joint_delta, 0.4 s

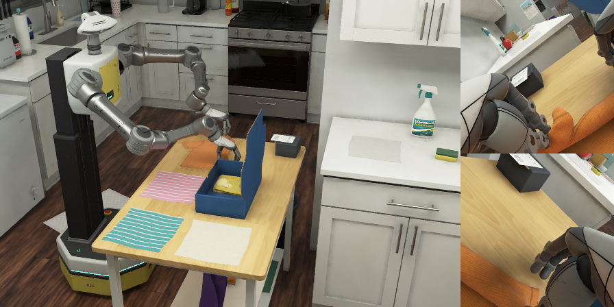R joints 54 32 -67 88 30 -63 60, 731 -72 33, 0 -1 -100, 98 22 0, 46, tips 14 20 134, 25 82 135, 7 82 135, -11 84 132. L joints 71 51 -82 107 -156 64 -90, 667 129 85, 27 -2 -96, -96 4 -27, 0, tips 17 -42 134, 26 -54 136, 6 -53 135, -11 -51 132. Torso joints 740. Base. Camera 1223 -2333 1245, -19 87 -45, 98 21 0

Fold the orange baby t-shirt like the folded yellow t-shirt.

R495500486487502534491502t499498500i500501500m500501500 Lt505462480i492523488m499511494r500500500 B500500500
